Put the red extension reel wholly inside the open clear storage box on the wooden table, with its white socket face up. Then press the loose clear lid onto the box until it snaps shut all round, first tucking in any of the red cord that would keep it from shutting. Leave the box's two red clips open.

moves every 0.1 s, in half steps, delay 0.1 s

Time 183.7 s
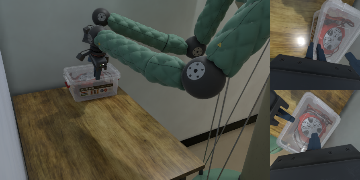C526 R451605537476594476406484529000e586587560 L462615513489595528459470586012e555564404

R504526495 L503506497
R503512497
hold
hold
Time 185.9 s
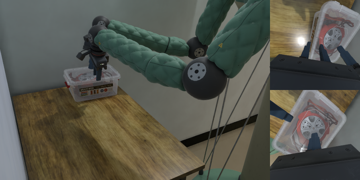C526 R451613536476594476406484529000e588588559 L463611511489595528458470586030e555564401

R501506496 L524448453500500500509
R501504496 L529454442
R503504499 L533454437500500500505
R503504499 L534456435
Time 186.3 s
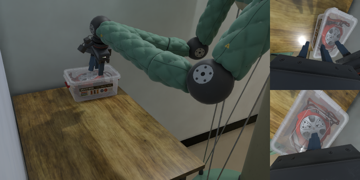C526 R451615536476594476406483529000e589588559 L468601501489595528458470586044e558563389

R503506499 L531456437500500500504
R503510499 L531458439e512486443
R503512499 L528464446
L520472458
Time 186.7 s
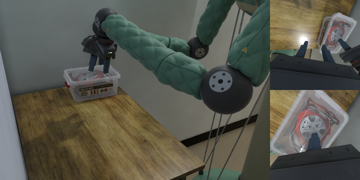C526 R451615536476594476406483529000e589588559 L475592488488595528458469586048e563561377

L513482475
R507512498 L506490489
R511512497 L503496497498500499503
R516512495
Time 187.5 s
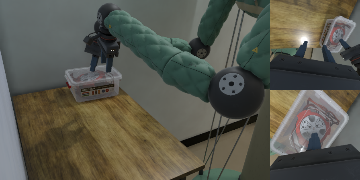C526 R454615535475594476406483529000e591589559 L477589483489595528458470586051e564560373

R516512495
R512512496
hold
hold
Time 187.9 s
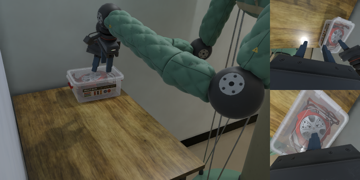C526 R456615534475594476406483529000e593589558 L477590483489595528458470586051e564560374

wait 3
L502498501
R507512498
hold
hold
R505508497
R504506499
R504502499
R503498499
R503492499
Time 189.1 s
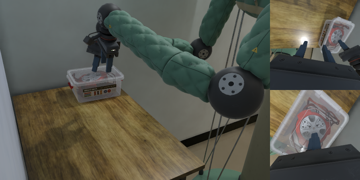C526 R456615534476594476406483529000e593590558 L477590483489595528458470586051e564560374

R500484500e484496505
R500468500e481494506
R502454501500500500506e480494504
R506446500
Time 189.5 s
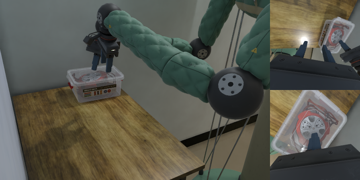C526 R455611534476594476406484529000e591589559 L477590483489595528458470586051e564560373

R511444504500500500514
R520444509
R531446514500500500516
R542446518
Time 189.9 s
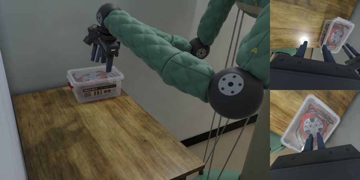C526 R458600536476594476406484529025e591589560 L477590483489595528458470586051e564560374

R546448521500500500514
R546448521e511500516
R544452519500500500506e509498518
R535464516
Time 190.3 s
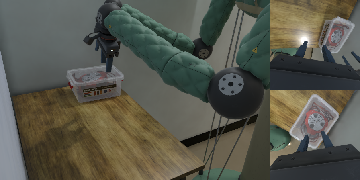C526 R467589540476594476406483529050e596590564 L477589483489595528458470586051e564560374

R523474512
hold
hold
R503498499
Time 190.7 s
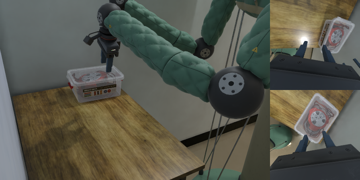C526 R471585542476594476406483530050e597590565 L477590483489595527458470586051e564560374

hold
hold
hold
L499504508500500500497
L496510520500500500493
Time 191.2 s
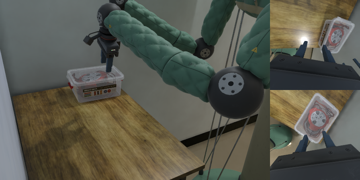C526 R471585542476594476406484530050e597590565 L477590484489595528458470586049e564560374

L491520535
L485530546501500503495
L483536558
L483536558499500502495
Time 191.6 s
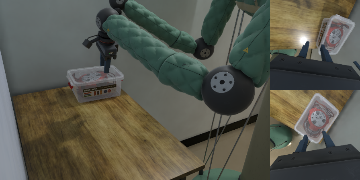C526 R471585542476594476406484530050e597590565 L473597493488595528458470586039e561562383

L483536560499500502500
L483538558501500503497
R503496499 L486536550
L489536541499498502500e484502543
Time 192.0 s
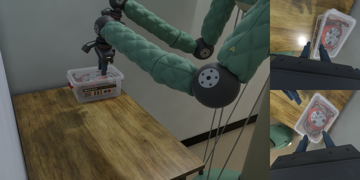C526 R471585542476594476406484530050e597590565 L469605505487595528459469586031e559565394

L491532527
L493530515
L497526509
L499524508
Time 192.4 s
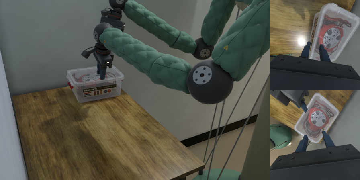C526 R471585542476594476406484530050e597590565 L468612510487595527458470586031e558565399

L500520506
L501516504
L499508502
hold
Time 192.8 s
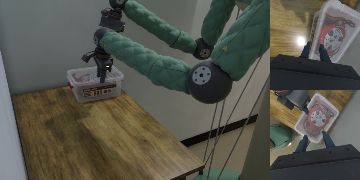C526 R471585542476594476406484530050e597590565 L467617511487595527458470586031e558566401

hold
L503496497502500501469
hold
hold
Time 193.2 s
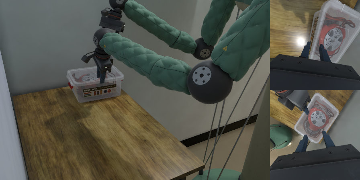C526 R471585542476594476406484530050e597590565 L467616511487595528458469585013e558566401

hold
hold
L503498499500500500500
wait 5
L503496499
hold
L503494499
hold
L503492499
hold
hold
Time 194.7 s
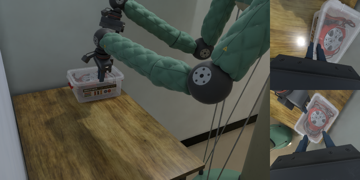C526 R471585542476594476406484530050e597590565 L467616511487595528458469586012e558566401

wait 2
L501496498
L501498498500500500518
L503498499
hold
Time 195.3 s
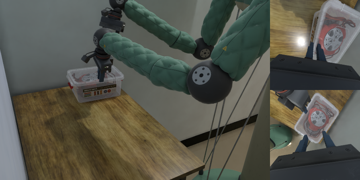C526 R471585542476594476406484530050e597590565 L467616511487595527459470586023e558566401

hold
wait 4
L503494499
L504484495
L505472491
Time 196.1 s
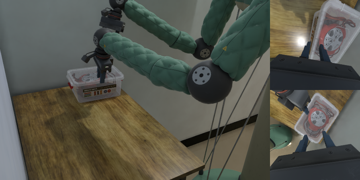C526 R471585542476594476406484530050e597590565 L467616511487595527458470586030e558566401

L509458484
L516448476502500501507
L526444458e504490455
L540444444500500500514
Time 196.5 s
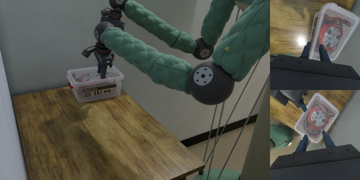C526 R471585542476594476406484530050e597590565 L469607507486595528458469585037e559565394

L547444433
L552446431500500500508
L552448431
L549448434500500500506
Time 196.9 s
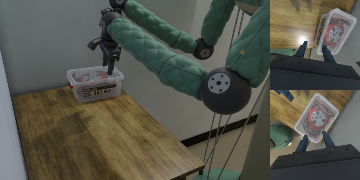C526 R471585542476594476406484530050e597590565 L479596493486595528458469585052e566564379

L548450436e521482435
L545456441
L534466454
L522478471
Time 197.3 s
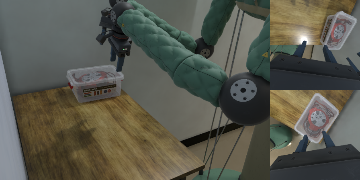C526 R471585542476594476406484530050e597590565 L489586480486595528459469585058e571561366

L510488489
L504496499501500498503
hold
L502498501
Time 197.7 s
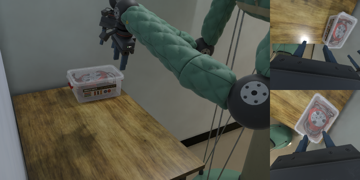C526 R471585542476594476406484529050e597590565 L491584478487595528458469585058e572561365

hold
hold
hold
hold
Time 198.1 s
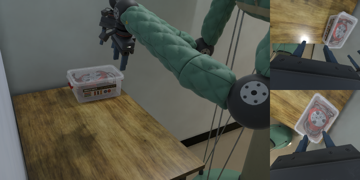C526 R471585542476594476406484530050e597590565 L491584478487595528458469585061e572561365

hold
hold
hold
hold
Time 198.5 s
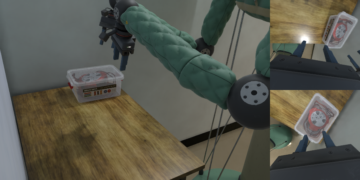C526 R471585542476594476406484530050e597590565 L491584478487595528458469585061e572561365

done
